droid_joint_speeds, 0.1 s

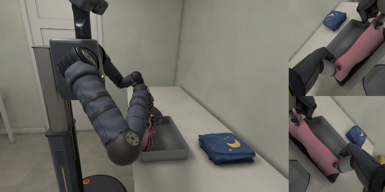R joints 39 47 -64 136 34 -86 61, 370 -111 164, -18 2 -98, 95 28 -17, 0, tips 15 35 125, 16 54 126, 7 45 63, -10 43 56, -22 42 51. L joints 29 35 -54 134 29 -95 53, 370 83 164, -18 -1 -98, -94 29 17, 0, tips 16 -38 124, 16 -55 125, 7 -45 63, -10 -43 56, -22 -41 51. Torso joints 794. Base. Camera 224 -797 592, 15 93 -35, 99 -14 4

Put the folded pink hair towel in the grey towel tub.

[-0.01, 0.03, -0.05, -0.03, -0.04, 0.08, 0.01, 1.00, 0.000, 0.000, 0.000, 0.000, 0.000, 0.000, 0.000, 0.000, 0.000, 0.000, 0.000, 0.000, 0.000, 0.000, 0.000, -0.02, -0.01, -0.03, -0.01, -0.05, 0.02, 0.01, 1.00, 0.000, 0.000, 0.000, 0.000, 0.000, 0.000, 0.000, 0.000, 0.000, 0.000, 0.000, 0.000, 0.000, 0.000, 0.000, 0.000, 0.000, 0.000, 0.00]
